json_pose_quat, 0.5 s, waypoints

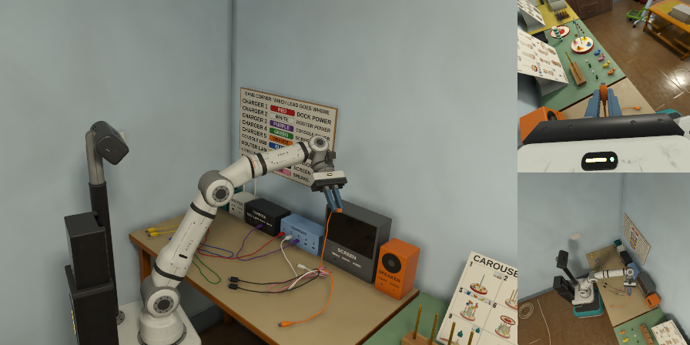R 579 -224 379, -14 -75 -64, -98 17 0, 13. Base. Camera -265 -1194 970, 46 81 -36, 87 -49 3
{"arm": {"position": [0.579, -0.224, 0.379], "rotation": [0.324, 0.583, -0.694, 0.270], "gripper": 0.013}, "base": [0.000, 0.000, 0.000]}

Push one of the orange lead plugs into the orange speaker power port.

{"arm": {"position": [0.588, -0.220, 0.532], "rotation": [0.322, 0.678, -0.479, 0.455], "gripper": 0.007}}
